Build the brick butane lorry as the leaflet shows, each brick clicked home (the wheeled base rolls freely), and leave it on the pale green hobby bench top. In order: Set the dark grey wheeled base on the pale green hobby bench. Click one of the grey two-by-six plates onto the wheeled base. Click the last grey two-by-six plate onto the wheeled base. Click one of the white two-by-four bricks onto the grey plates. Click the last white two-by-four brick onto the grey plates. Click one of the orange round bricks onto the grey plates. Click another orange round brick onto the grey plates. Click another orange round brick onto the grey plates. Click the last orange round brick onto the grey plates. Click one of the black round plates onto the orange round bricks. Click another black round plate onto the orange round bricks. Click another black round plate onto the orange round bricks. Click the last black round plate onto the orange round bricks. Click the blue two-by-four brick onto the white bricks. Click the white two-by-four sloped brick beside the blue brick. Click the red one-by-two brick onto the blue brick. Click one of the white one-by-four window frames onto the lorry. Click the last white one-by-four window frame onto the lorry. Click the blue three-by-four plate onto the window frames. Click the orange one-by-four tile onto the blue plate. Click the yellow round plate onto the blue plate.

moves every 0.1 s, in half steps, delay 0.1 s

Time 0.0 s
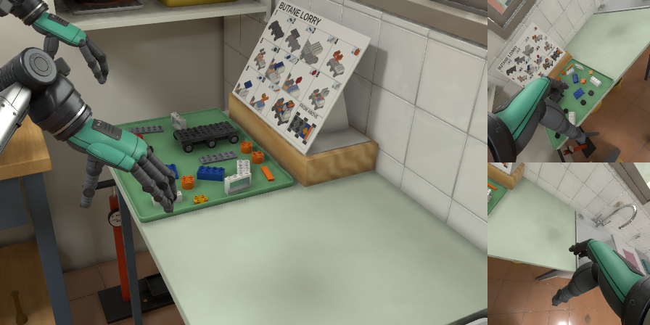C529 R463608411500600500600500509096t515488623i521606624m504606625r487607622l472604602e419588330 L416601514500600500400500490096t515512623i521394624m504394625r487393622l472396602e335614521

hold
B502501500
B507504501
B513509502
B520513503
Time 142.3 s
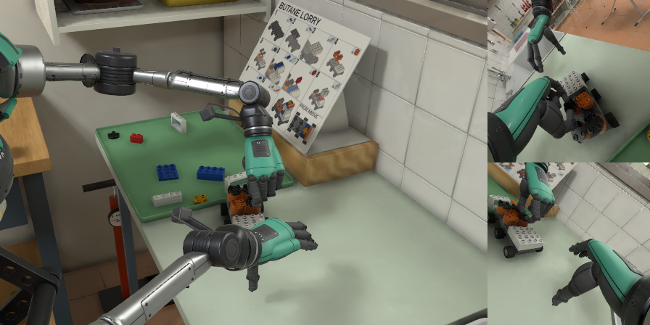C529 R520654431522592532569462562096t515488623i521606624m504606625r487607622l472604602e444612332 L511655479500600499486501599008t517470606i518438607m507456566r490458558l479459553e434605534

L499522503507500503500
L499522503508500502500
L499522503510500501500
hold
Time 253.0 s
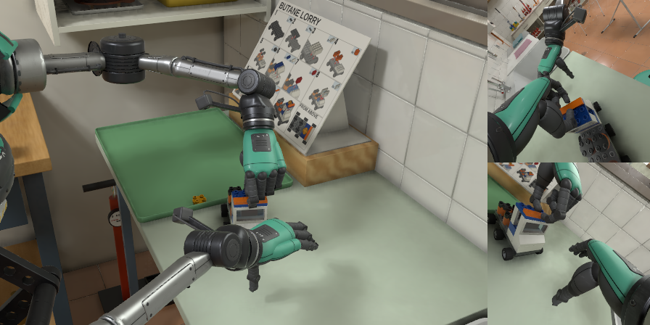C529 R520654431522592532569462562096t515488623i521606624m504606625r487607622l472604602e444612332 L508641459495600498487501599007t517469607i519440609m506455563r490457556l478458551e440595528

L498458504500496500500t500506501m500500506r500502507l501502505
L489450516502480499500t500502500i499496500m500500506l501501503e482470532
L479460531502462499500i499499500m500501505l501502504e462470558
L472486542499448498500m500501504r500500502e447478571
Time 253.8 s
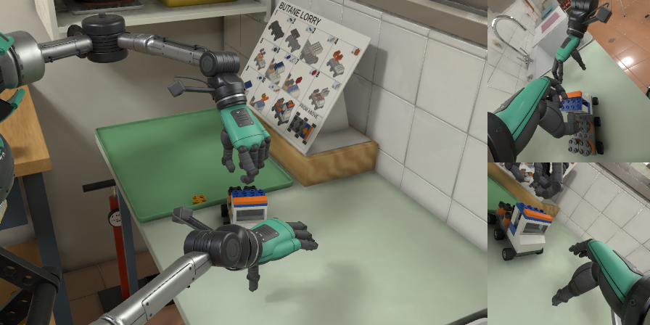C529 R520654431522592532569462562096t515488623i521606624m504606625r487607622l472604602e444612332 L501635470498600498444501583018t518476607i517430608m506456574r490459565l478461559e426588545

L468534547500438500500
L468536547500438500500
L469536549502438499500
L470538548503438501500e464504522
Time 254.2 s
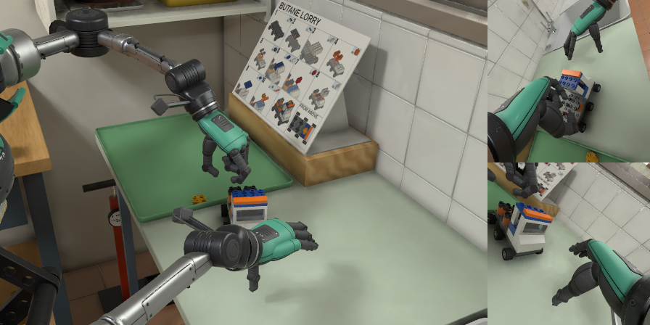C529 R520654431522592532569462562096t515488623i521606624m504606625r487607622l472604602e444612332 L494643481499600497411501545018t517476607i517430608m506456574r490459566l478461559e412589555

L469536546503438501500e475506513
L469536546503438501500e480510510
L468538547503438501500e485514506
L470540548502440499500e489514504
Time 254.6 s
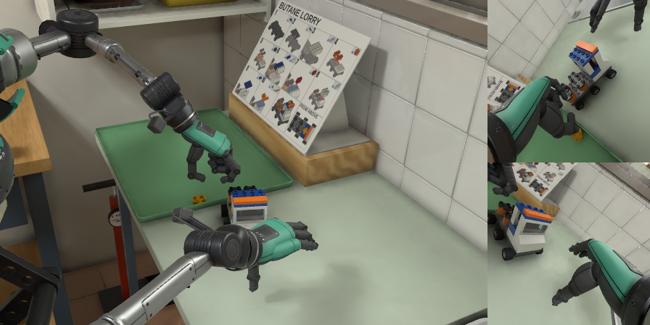C529 R520654431522592532569462562096t515488623i521606624m504606625r487607622l472604602e444612332 L487651491500600499400500502018t517476607i517430608m506456574r490459566l478461559e407591557

L471546545501442502500
L477550535501454502500
L484550524501468502500
L491544512503482501500
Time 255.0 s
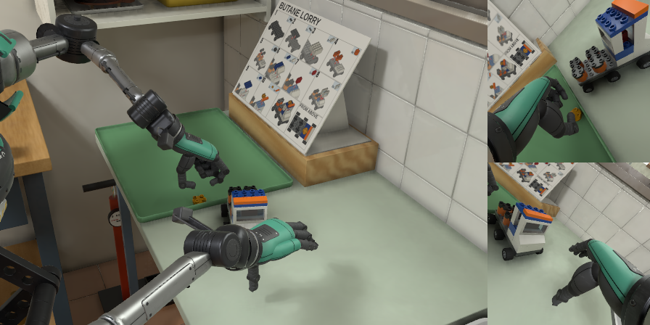C529 R520654431522592531569462562096t515488623i521606624m504606625r487607622l472604602e444612332 L482661500500600499406500466018t517476607i517430608m506456574r490459566l478461559e407595557

L498536504
L500520500500500500500
hold
hold
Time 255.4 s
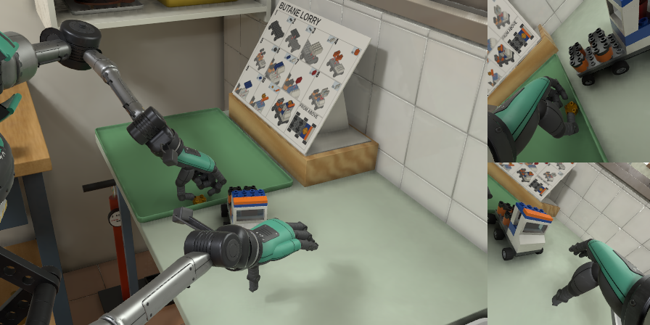C529 R520654431522592531569462562096t515488623i521606624m504606625r487607622l472604602e444612332 L481667500500600500408500461018t517476607i517430608m506456574r490459566l478461559e408597557

hold
L497504499t501495500i501505500
L496508500
L496508500i501505500
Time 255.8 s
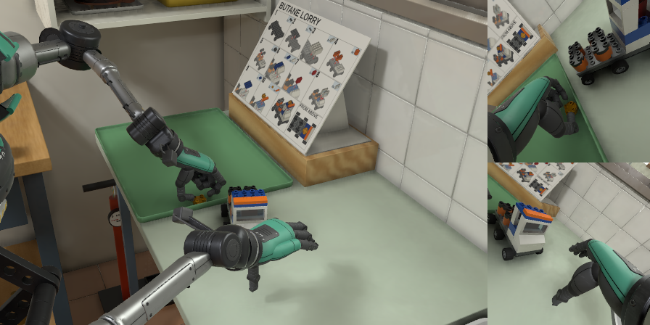C529 R520654431522592532569462562096t515488623i521606624m504606625r487607622l472604602e444612332 L481668501500600500408500461013t517473607i518434608m506456574r490459566l478461559e407597557

Li500505500
Lt500499500i500505500
Lt500498499i500505500
Lt500501499i500501499
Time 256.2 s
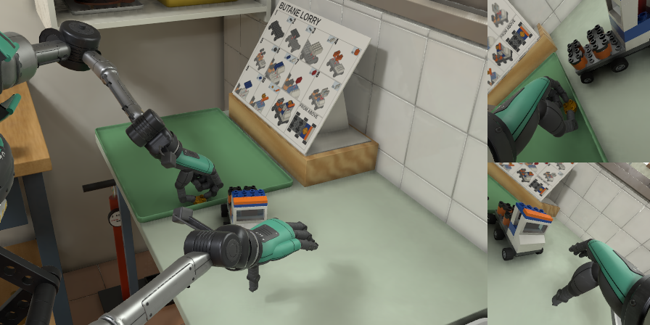C529 R520654431522592532569462562096t515488623i521606624m504606625r487607622l472604602e444612332 L481668501500600500408500461009t518471607i518438608m506457574r490459566l478461559e407597557

Lt500498498i501503498m500500498r500500499l501500499
Lt500497498m500500497r500500497l501500497
Lt500496499i501504499m500500497
L500496500t500498499i500503499m500500497r500500497
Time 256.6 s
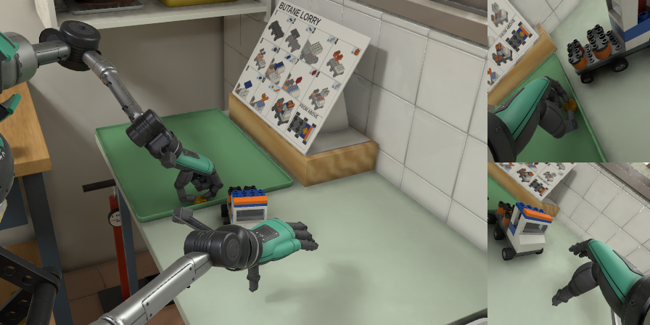C529 R520654431522592531569462562096t515488623i521606624m504606625r487607622l472604602e444612332 L481668501500600500408500461008t518471606i518438607m506457572r490459564l479461557e407597557

L500478500t500499499i500503499m500500497r500500497l500499498
L502458496m500500497
L515444479500504500500r500499498e518478494
L531438458500508500500e537476485
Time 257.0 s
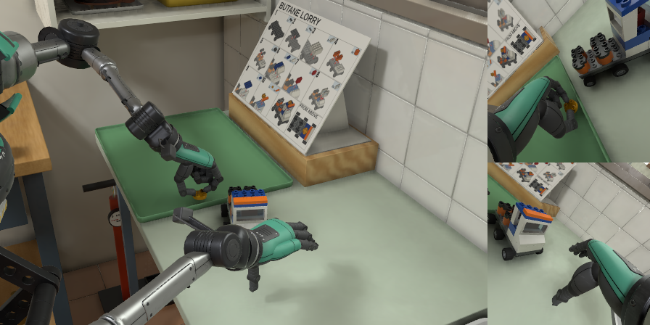C529 R520654431522592531569462562096t515488623i521606624m504606625r487607622l472604602e444612332 L482661499500600500407500462008t518470606i518438608m506456568r490459560l479460555e408595557

L546436445500512500500e554478473
L552436434500514500500e560478464
L553438433500514500500e562478459
L553436433500514500500e559476455
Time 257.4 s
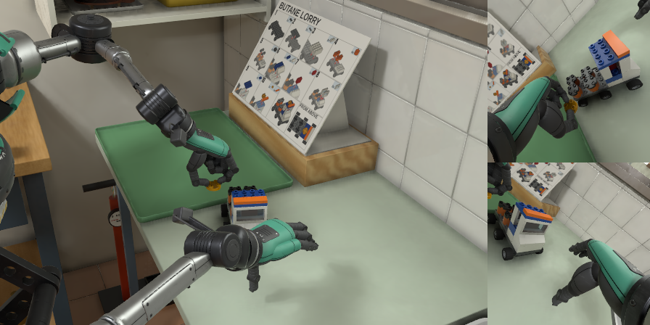C529 R521654431522592531569462562096t515488623i521606624m504606625r487607622l472604602e444612332 L490650488500600500405500470008t518470606i518438608m506457568r490459560l479460555e417591552

L552440432498514501500e557478452
L554444431498514501500e555480448
L552454434500514500500e547480451
L547468442499514498500
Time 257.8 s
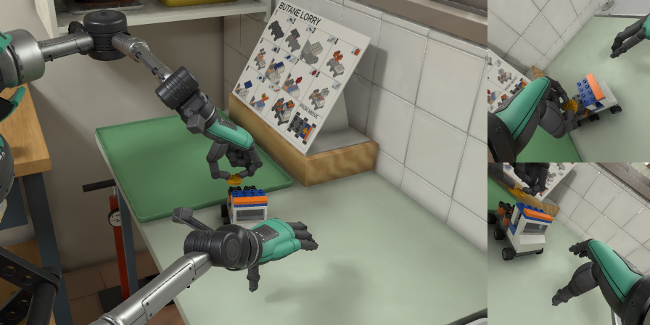C529 R520654431522592531569462562096t515488623i521606624m504606625r487607622l472604602e444612332 L503637472499600500402499481008t518470606i518438608m506457568r490459560l479460555e432585540

L530494461
L512518481499504498500
L502522496
L500514500
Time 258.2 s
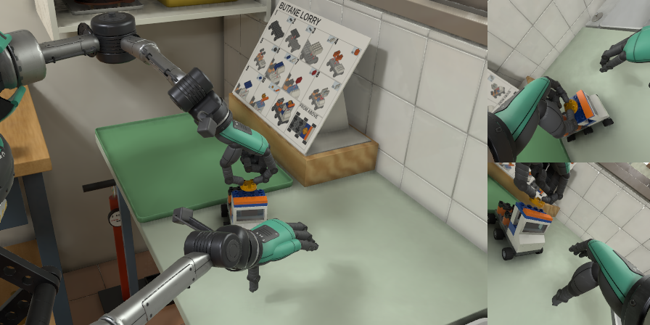C529 R520654431522592531569462562096t515488623i521606624m504606625r487607622l472604602e444612332 L507638467499600500401499486008t518470606i518438608m506457568r490459560l479460555e435586535

L500506500
hold
hold
hold
L498500501502508499500
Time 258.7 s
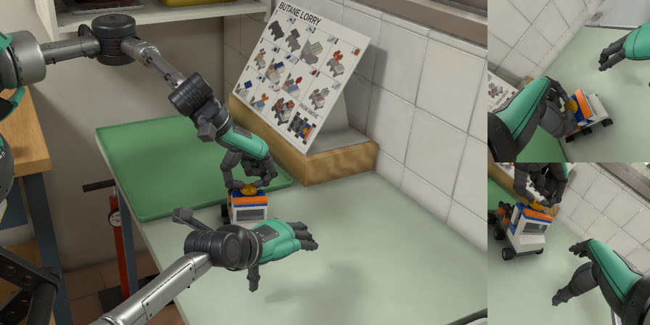C529 R520654431522592532569462562096t515488623i521606624m504606625r487607622l472604602e444612332 L507639467500600499401500485008t518470606i518438608m506457568r490459560l479460555e435587535

L500502500503516498500
L500504500503512498500
L499502498
L499502498
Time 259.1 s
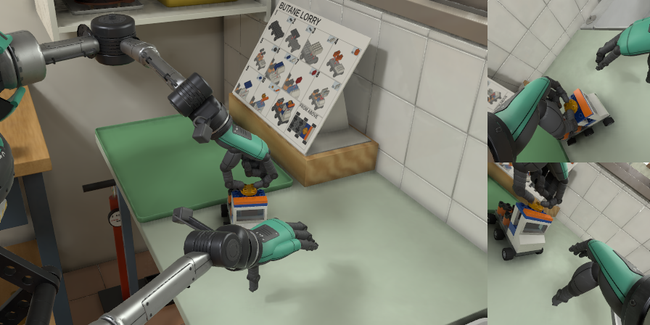C529 R520654431522592531569462562096t515488623i521606624m504606625r487607622l472604602e444612332 L507639467501600501400501493008t518470606i518438608m506457568r490459560l479460555e435587536

L499502498
L500504500
L500504500
hold
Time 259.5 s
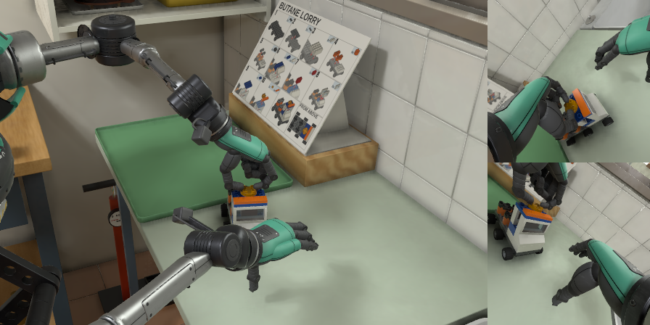C529 R520654431522592532569462562096t515488623i521606624m504606625r487607622l472604602e444612332 L507640467501600501400501493008t518470606i518438608m506457568r490459560l479460555e435587536

hold
L500510500
L500516500t499499500i501504498
L498520501l500500499
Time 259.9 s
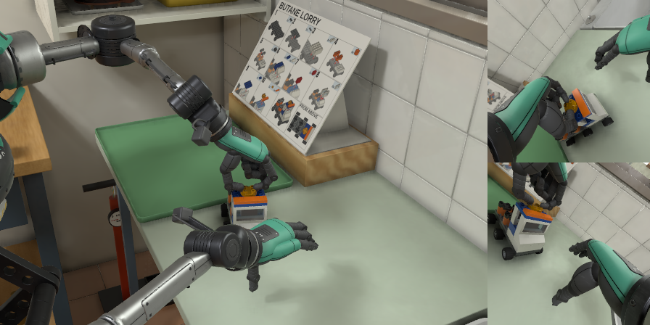C529 R520654431522592532569462562096t515488623i521606624m504606625r487607622l472604602e444612332 L507640466501600501400501493008t518470606i518438607m506457568r490459560l479460555e435588536

L498522501t499498500m500499499r500500499
L500520500500502504500i501505499m500499498r500499498l500499498
L501518502500502507500m500499498
L501518502499500510500m500500498
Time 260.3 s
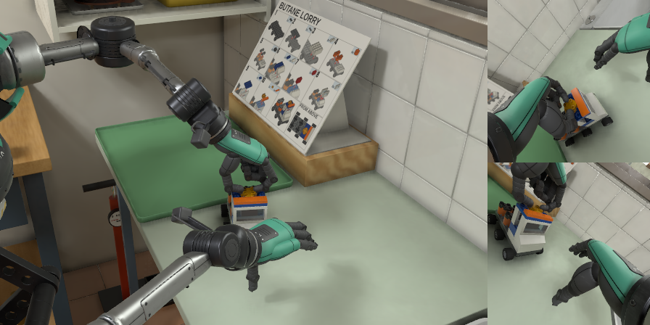C529 R520654431522592532569462562096t515488623i521606624m504606625r487607622l472604602e444612332 L507641466501600501400501493008t518470606i518438607m506456567r490458559l478459553e435588536

L501518502500500512500
L499518503
hold
L499512503502500499500
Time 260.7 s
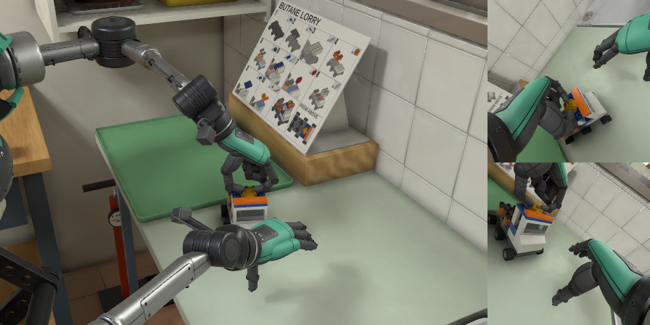C529 R520654431522592532569462562096t515488623i521606624m504606625r487607622l472604602e444612332 L507641466496600500400496493008t518470606i518438606m506456565r490458558l478459553e436588535

L498508501502500496500
L498504501501500495500
L498502501501500495500
hold
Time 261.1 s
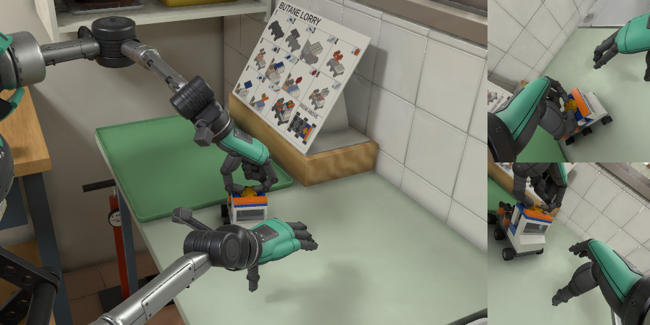C529 R520654431522592532569462562096t515488623i521606624m504606625r487607622l472604602e444612332 L507641466500600501400500493008t518470607i518438608m506456565r490458558l478459553e435588536

hold
L498502501500500500500
hold
hold
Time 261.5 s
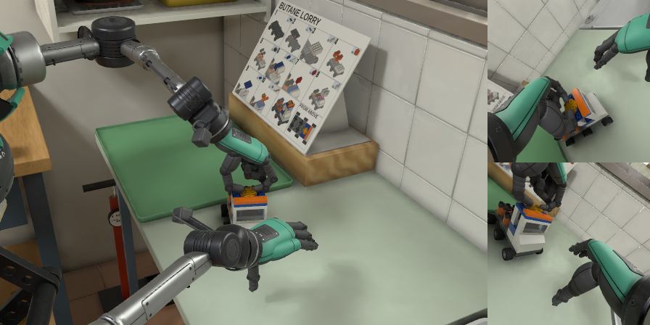C529 R520654431522592532569462562096t515488623i521606624m504606625r487607622l472604602e444612332 L507641467501600501400501493008t518470607i518438608m506456565r490458558l478459553e435588536

R504482491 L500500500i500504499r500500499
R507464480 L500498500t500499500i500501500
R510452473 Lt500501500i500499500r500500501
R510452473 L500494500t500502500i500498500r500500501
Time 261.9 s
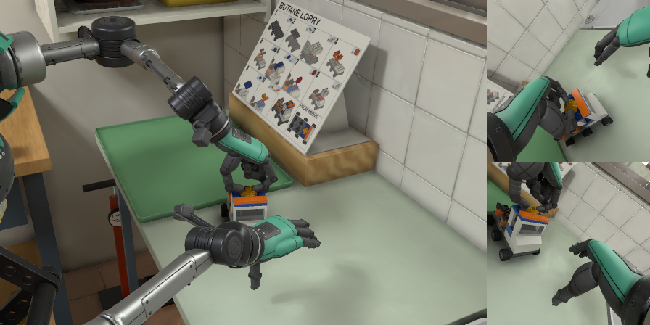C529 R521649428522592531569462562096t515488623i521606624m504606625r487607622l472604602e443608330 L507641467501600501400501493008t518470607i518438608m506456565r490458558l478459553e435588536

R510452473 L500478500t500503501i500497500e500484500
R508452474 L498460501t499505500i499494500m500500502r500501502l500500502
R508456474 L494444506t499509500i499490500m500501505l500500503
R507460477 L488434514t497509499i498488499m500500506l500500503
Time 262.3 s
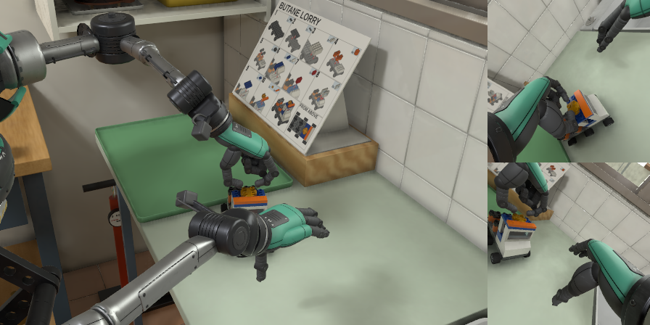C529 R523639423522592532569462562096t515488623i521606624m504606625r487607622l472604602e442604327 L507635467501600501400501493015t517474607i517434608m506456566r491459559l478459554e434584536

R503476486 L472438535t498507499m500500506r500500502l501502503
L457454553t499504500m500500504l501502503
L448470566i500499500m500500503r500500502l501501503e441488556
L448482566r499500502l500500502
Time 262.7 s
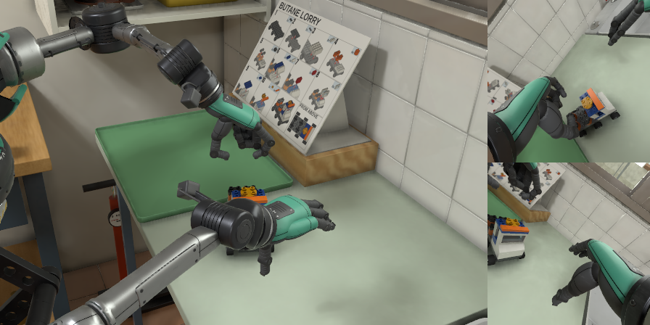C529 R524635420522592532569462562096t515488623i521606624m504606625r487607622l472604602e441602327 L501624475501600501400501493028t515483607i516423607m506456573r491459562l479461558e425581545

R500500500 L455488557
L466492544r500500502l500500501
L481494523r500500502
L495498508
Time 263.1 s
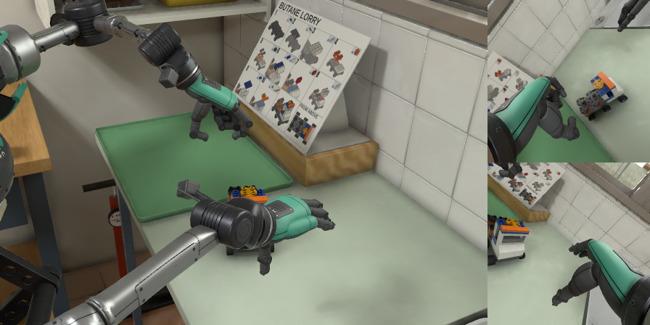C529 R524635420522592532569462562096t515488623i521606624m504606625r487607622l472604602e441602327 L492622486501600501400501493029t516483607i516423607m506456574r490459564l479461559e416581553

Lr500501501
Lr500501501
hold
hold
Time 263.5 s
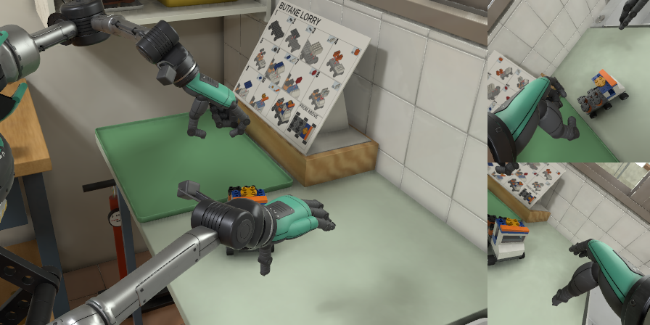C529 R524635420522592532569462562096t515488623i521606624m504606625r487607622l472604602e441602327 L492622486501600501400501493029t516483607i516423607m506456574r490460566l479461560e416581552

hold
hold
hold
hold
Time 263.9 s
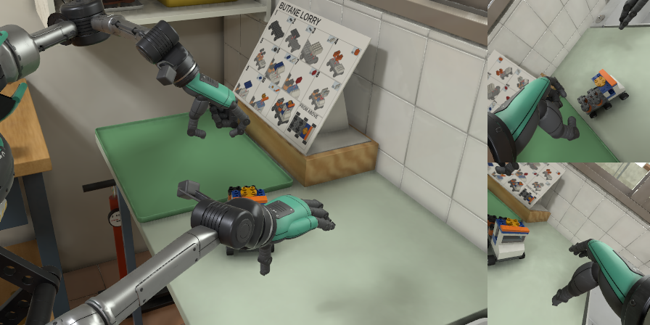C529 R524635420522592532569462562096t515488623i521606624m504606625r487607622l472604602e441602327 L492622486501600501400501493029t516483607i516423607m506456574r490460566l479461560e416581552

hold
hold
hold
hold
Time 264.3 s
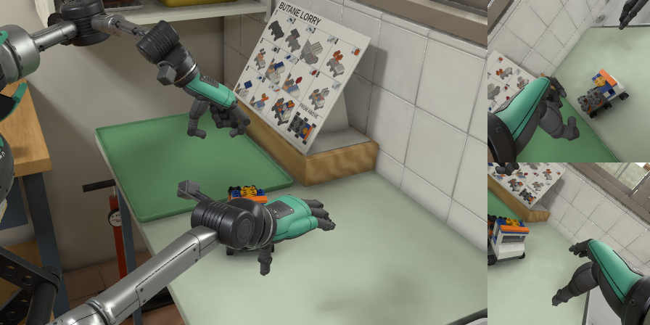C529 R524635420522592532569462562096t515488623i521606624m504606625r487607622l472604602e441602327 L492622486501600501400501493029t516484607i516423607m506456574r490460566l479461560e416581552

done
